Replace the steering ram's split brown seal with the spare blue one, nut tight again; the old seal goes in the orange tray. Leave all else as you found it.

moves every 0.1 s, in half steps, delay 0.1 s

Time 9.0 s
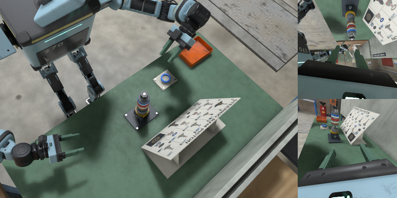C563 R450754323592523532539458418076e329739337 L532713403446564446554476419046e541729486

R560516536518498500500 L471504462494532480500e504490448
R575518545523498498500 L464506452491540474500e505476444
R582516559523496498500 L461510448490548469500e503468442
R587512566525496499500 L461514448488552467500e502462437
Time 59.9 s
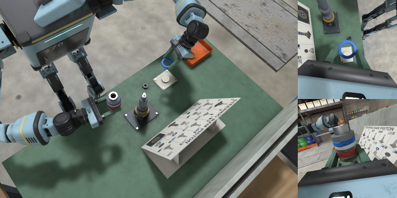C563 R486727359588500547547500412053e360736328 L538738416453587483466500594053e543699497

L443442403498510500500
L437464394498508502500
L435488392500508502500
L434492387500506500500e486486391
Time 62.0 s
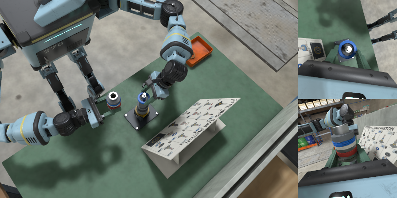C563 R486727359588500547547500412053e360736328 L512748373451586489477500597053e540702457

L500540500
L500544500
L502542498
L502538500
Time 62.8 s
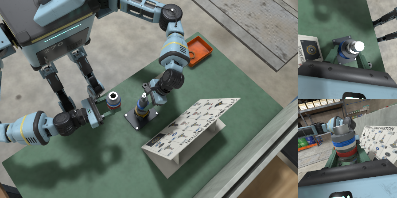C563 R486727359588500547547500412053e360736328 L512761373451586488477500597053e540708457

L500502500500500498519
hold
L500500500
hold
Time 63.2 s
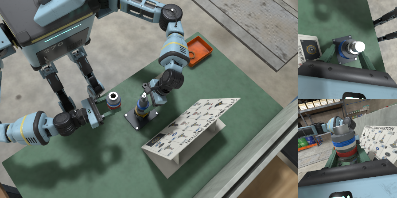C563 R486727359588500547547500412053e360736328 L513761373452587489477500597072e540708457

L506486501
L517466505
L528446512
L537430521500500498500e507462518
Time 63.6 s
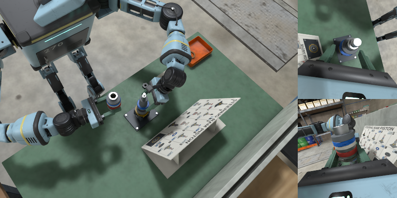C563 R486727359588500547547500412053e360736328 L516755374452587489477500597072e540705458

R509498506 L530440547502502490500
R524498515 L513464582507502477500
R542498524 L497490607508502469500
R559498532 L488506616509502465500
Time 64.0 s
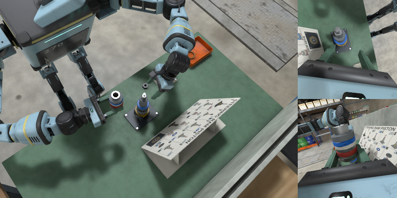C563 R490727361588500547547500412053e365736328 L520746389465593492478500598072e543698472

R570498538 L486526615509502465500
R574498539 L485546607509502465500e501494578
R576498539 L489574586508502469500
R576498541 L493600556507502477500
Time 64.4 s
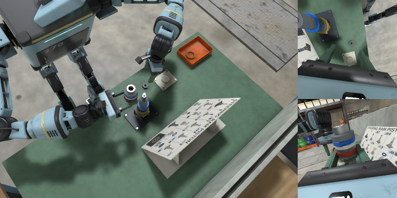C563 R506727370588500548548500412053e382734330 L517756412490599497479501598072e544697488

R565510535 L498616530505502485500
R544528523 L502612513504502489500
R522544510 L499594504503500493500e501532482
R506552501 L500568500501500494500e501522486
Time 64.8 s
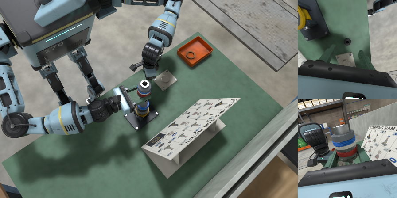C563 R517732375588500548548500412053e392738335 L517779416499600500480499598072e544706486

R500548500 L500538498e500512490
R500540502 L500516500
R500524502
R500510500
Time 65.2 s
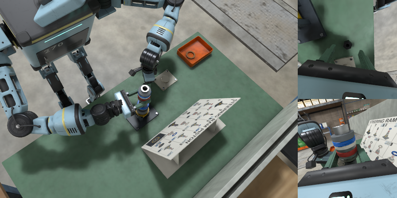C563 R517741375588500548548500412053e391746339 L517784416500600500480500598072e544708485

hold
hold
R498498500
L500502500500500500474
R500500498 L500506500
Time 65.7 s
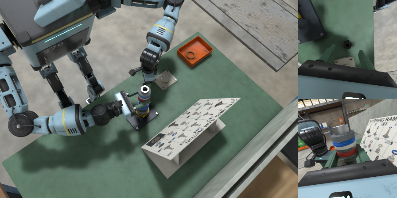C563 R516741375588500548548500412053e391746339 L517784416500600500480500598072e544708485

R500504498 L498508500500498500500
R500508500 L498510500
R500510500 L500510500500498500500
R500508500 L500508500
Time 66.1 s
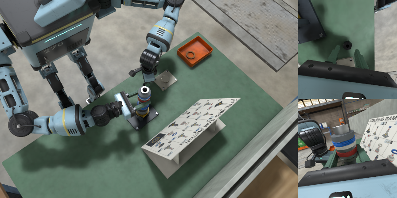C563 R517743375588500548548500412053e391748340 L517786416500600500479500598046e544709485

R500508500 L500508500500498500500
R500508502 L500508500
R500510502 L500510500500498500500
R500508500 L498510500
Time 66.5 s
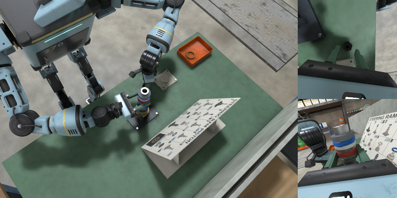C563 R517745375588500548548500412053e391749341 L517788415500600500478500598046e544709484

R500508500 L498510502500498500500
R500510500 L500508500
R500510502 L502508500
R500510500 L500508500
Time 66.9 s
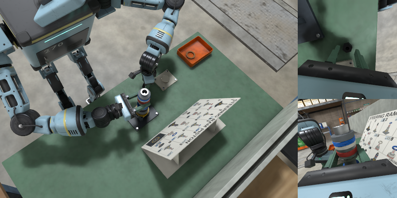C563 R517747375588500548548500412053e391751343 L517790415500600500477500597046e544710484

R500508500 L500510500
R500510500 L500510500
R500508500 L500508502
R498510500 L498508502
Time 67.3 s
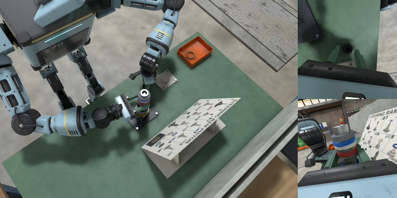C563 R517750375588500548548500412053e391753344 L517792415500600500477500597046e544711484

R498508500 L500510500
R500510500 L500510500
R500510500 L500508500
R500510500 L500508500
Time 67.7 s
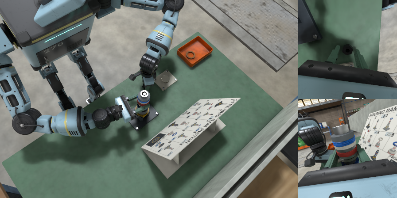C563 R517752375588500548548500412053e391755345 L517794416500600500477500597046e544712483

R500508500 L500508500
R500508500
R500508502
R500510502
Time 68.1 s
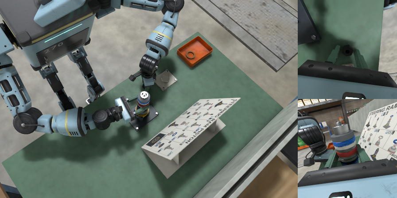C563 R517754375588500548548500412053e390756347 L517795416500600500477500597046e544713483

R500510500
R500510500e498500500
R500508500500502500500e498498498
Re498502502
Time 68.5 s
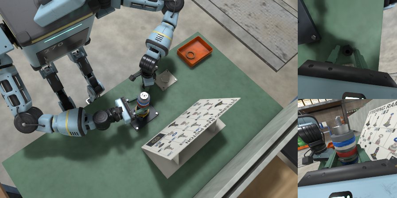C563 R517756375588500548548500412053e391756347 L517795416500600500477500597046e544713483

R500500500500500500500
hold
hold
hold
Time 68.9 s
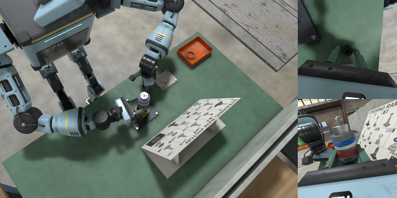C563 R517756375588500547547500412053e390756347 L517795416500600500477500597046e544713483

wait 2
R500500500500500500523 L500500500500500500460
L500500500500500500460
R498500500 L500500500500500500463
hold
